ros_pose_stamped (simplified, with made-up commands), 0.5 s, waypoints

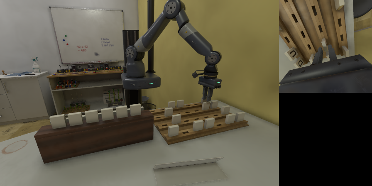R 437 347 89, 0 0 -100, -100 -9 0, 21. Base. Camera 1018 -149 359, -93 17 -32, 19 98 -3
pose: {position: {x: 0.4369, y: 0.3471, z: 0.0888}, orientation: {x: 0.737, y: -0.675, z: -0.001, w: 0.002}}
gripper: {position: 0.0212}
base: {forward: 0.0000, left: 0.0000, turn_left: 0.000}

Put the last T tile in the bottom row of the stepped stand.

pose: {position: {x: 0.4393, y: 0.3452, z: 0.0499}, orientation: {x: 0.737, y: -0.675, z: -0.001, w: 0.002}}
